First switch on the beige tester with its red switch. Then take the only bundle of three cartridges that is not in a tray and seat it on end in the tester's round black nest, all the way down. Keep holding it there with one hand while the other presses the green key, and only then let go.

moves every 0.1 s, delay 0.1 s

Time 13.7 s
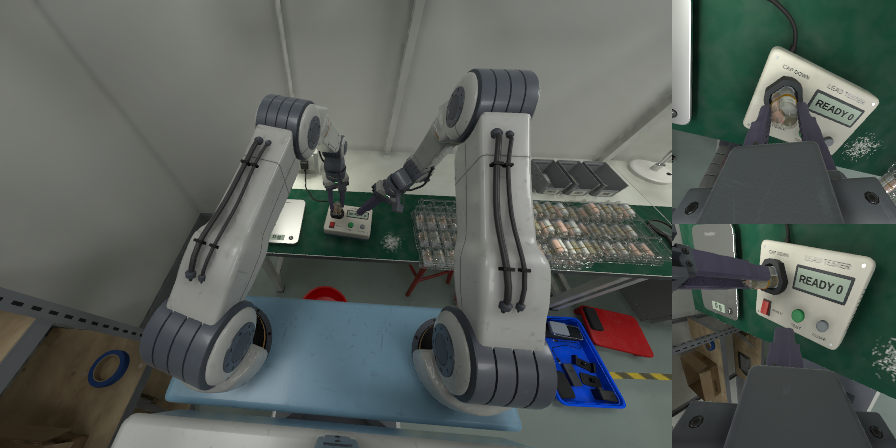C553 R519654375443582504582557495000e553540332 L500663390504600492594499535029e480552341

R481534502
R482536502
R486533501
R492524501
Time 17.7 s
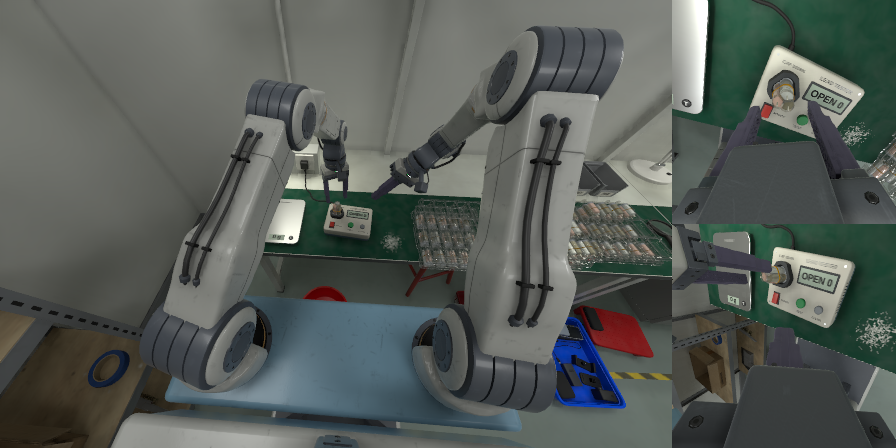C554 R530633375443582504582557495000e558527322 L500649390504600493594499535054e479545337

L499450502
L499462502
L499474501
L499486500
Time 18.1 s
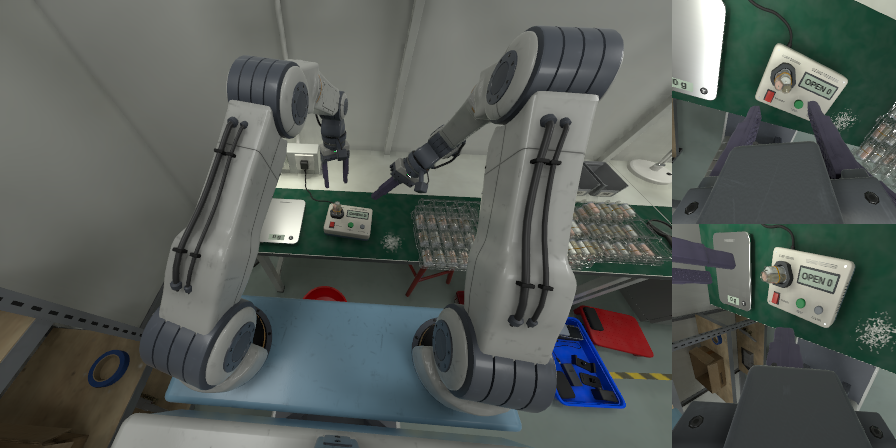C554 R530633375443582504582557495000e558527322 L500632391504600493594499535054e477537333

L500494500
hold
hold
hold
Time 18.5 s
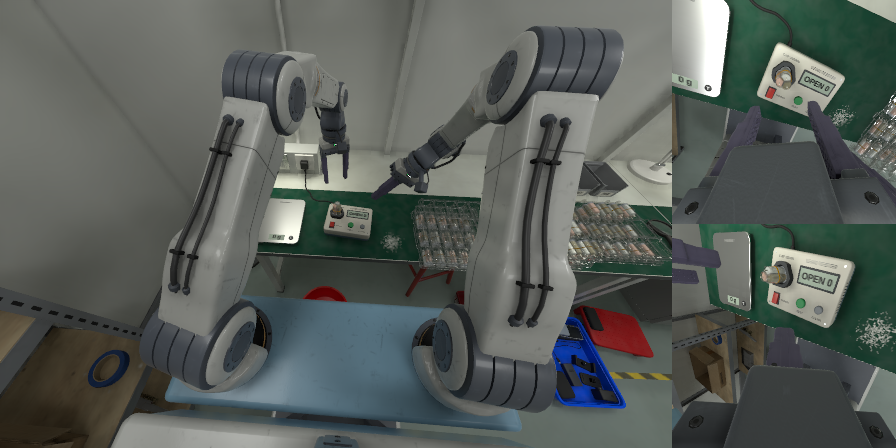C554 R530633375443582504582557495000e558527322 L500629391504600493594499535054e477536332

hold
hold
hold
hold
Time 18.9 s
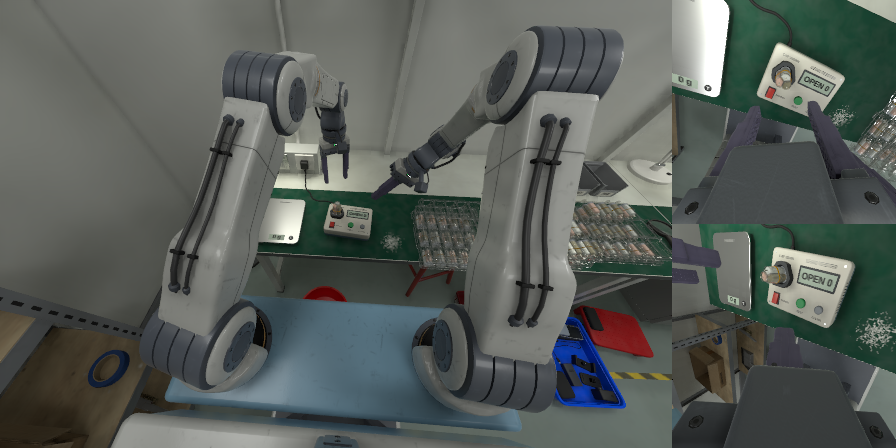C554 R530633375443582504582557495000e558527322 L500629391504600492594499535054e477536332

hold
hold
hold
hold
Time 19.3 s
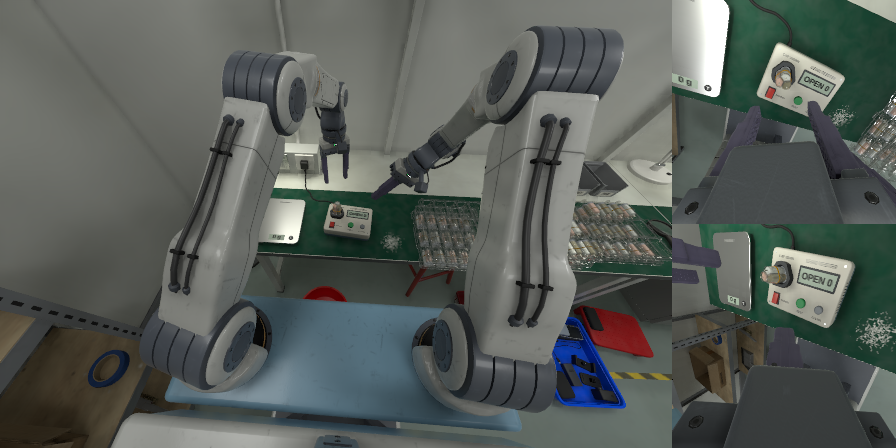C554 R530633375443582504582557495000e558527322 L500629391504600492594499535054e477536332

done
